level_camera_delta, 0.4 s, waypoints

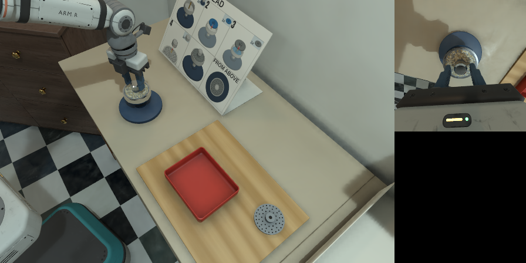R -193 594 576, 0 100 0, 87 0 -50, 42. Camera 709, 1 83 55, 100 -1 0

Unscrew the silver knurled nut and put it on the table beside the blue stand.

R500502499501500500460
